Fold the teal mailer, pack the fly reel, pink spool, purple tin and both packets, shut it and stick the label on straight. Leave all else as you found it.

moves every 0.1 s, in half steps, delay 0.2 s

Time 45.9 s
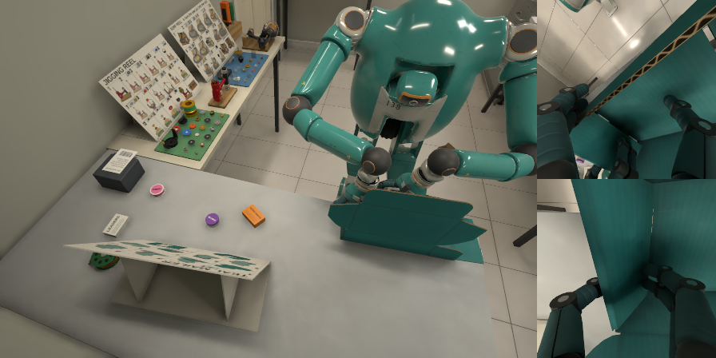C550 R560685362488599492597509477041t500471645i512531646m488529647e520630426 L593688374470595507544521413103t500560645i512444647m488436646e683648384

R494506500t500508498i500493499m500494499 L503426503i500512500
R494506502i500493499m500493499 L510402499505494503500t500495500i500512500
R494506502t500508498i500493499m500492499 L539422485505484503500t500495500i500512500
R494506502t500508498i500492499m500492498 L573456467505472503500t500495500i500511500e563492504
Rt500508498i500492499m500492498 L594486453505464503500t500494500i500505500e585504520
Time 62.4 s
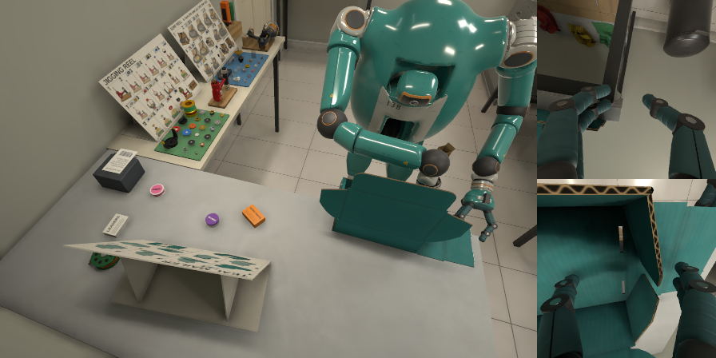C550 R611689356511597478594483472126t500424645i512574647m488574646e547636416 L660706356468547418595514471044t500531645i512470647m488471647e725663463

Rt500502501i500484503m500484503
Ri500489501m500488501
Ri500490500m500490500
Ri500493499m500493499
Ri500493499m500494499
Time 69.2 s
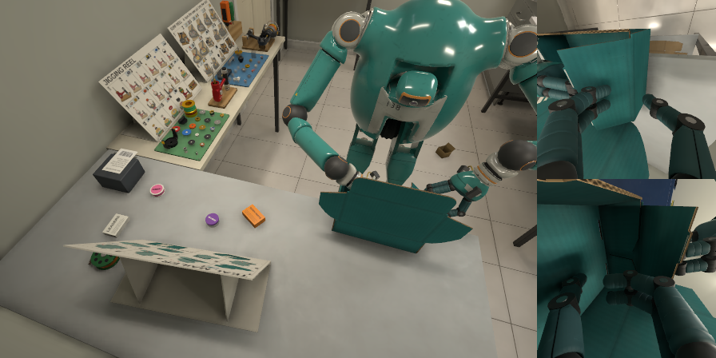C550 R596677361581536454536407491032t500433648i512483620m488483620e521659457 L613669357450586496580545461044t500531645i512471646m488470646e711637384

R493480504i500501500 L474534498496494457500
R482450508i500505504 L477544501490492453500i500496503
R456422513 L482542502486494454500i500497502
R434414522501500502500i500501501e440452516 L488540502486494458500
R422430526505498515500 L494534502487496468500
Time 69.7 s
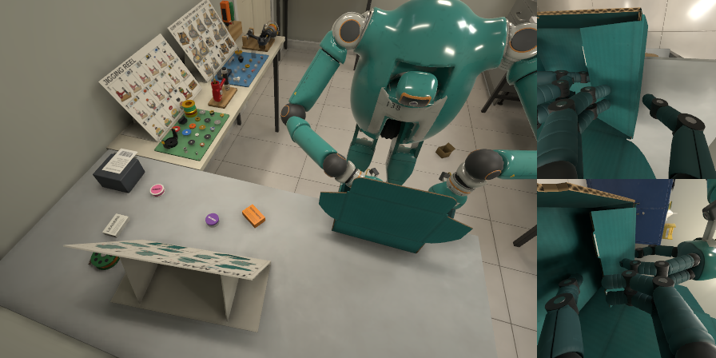C550 R594672362581536454536407491038t500427647i512483619m488483619e518658458 L608677355479598497592519466045t500531645i512469647m488470646e692634375

R422452526513498532500i500499499 L496524501490498478500i500502500
R435482520520498546500 L500516500
R449506513522498554500 Li500503499m500501500
R455516511526500559500 L502504499
R455518511526500559500 Li500503499
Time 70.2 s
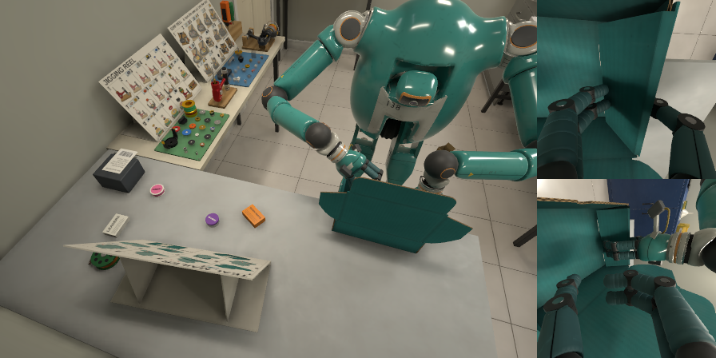C550 R575657368572556458554418484040t500426646i512484619m488483619e501640458 L606684356505599487595492469046t500531645i512468648m488469646e678632373

R453518512524500559500
R455520511526500559500
R457518510526500557500 Li500503500
R461518509523498556500 Lt500499500
R469514508519498544500
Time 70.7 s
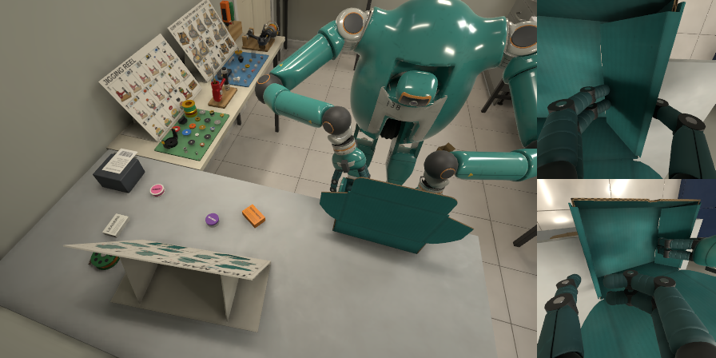C550 R561663372530592476588463470040t500426646i512483619m488483619e499622444 L606684355504599487595492469045t500532645i512469647m488470646e678633373

R479510505512500530500
R491506503507500515500 Li500503499
R498502501 Lt500499500
Li500503499
hold
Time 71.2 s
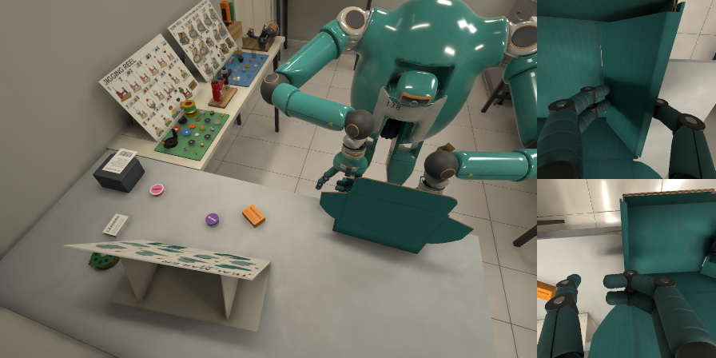C550 R553666374497599490595500468040t500426646i512483619m488483619e504616434 L606684355504599487595492469045t500532646i512469647m488470646e678633373

Rt500503500i500522520m500523520 L502502499499500498500i500501500m500504500
Rt500511499i500542527m500542527 Lm500505500
Rt500510499 L502502499499500496500t500499500i500500501
Rt500509499i500526511 L504504499t500494498i500504499m500503499
Rt500507500 L504506499
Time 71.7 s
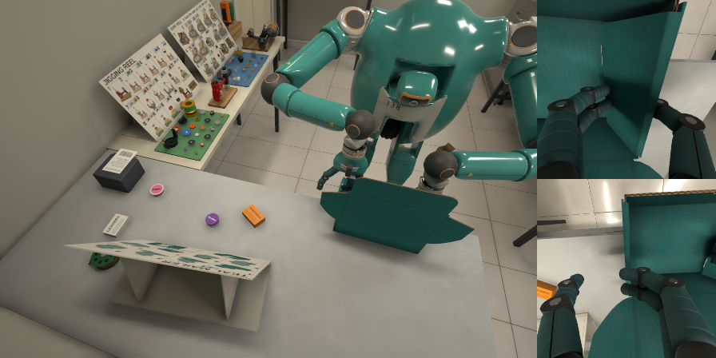C550 R553666374497599490595500468058t500433646i512508641m488508641e504616434 L607685355505599487595491469044t500532646i512469646m488472647e678633373

Rt500508500 L506508498t500493499i500505499m500503499
Rt500514499 L506506498i500505499m500504499
Rt500518499 L506504498t500495499i500506499m500505499
Rt500517500 L506502498t500495499i500507499m500507499
Rt500513500 Lt500494499i500508499m500507499
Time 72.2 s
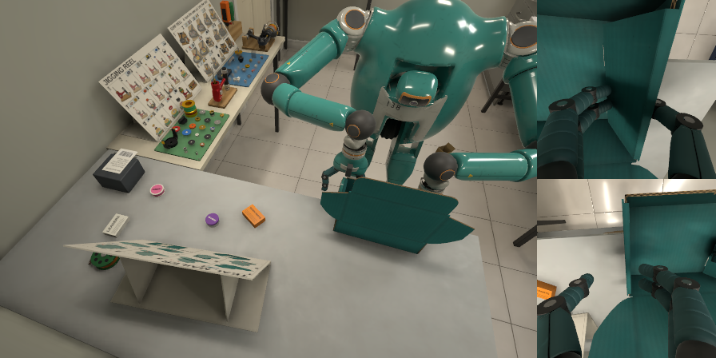C550 R553666374497599490595500468060t500447646i512525646m488524646e504616434 L608686355506599487594490469038t500527645i512472646m488473646e678633374

Rt500512500 L504500499t500493499m500507499
Rt500512500 Lt500492499i500507499m500507499
Rt500505500 Lt500491498i500507498m500508498
Rt500505499i500495499m500496499 Lt500490498i500508498m500508498
Rt500503500i500501500m500501500 Lt500490497i500509498m500509498
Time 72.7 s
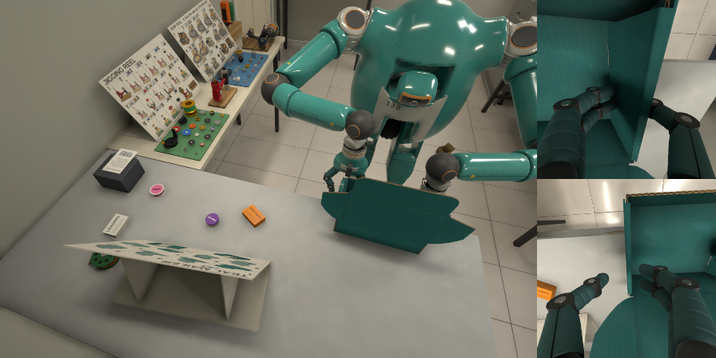C550 R553666374497599490595500468039t500468646i512525646m488524646e504616434 L609686355506599487594490469028t500523644i512477646m488479646e680633374

Rt500505499i500497499m500497499 Lt500490497i500508498m500509498
Rt500511498i500494499m500494499 Lt500489497i500509498m500510498
Rt500501500i500501500m500500501 Lt500488496i500509498m500510497
Rt500499501i500503501m500503501 Lt500487496i500510498m500511497
Lt500485495i500511497m500512496
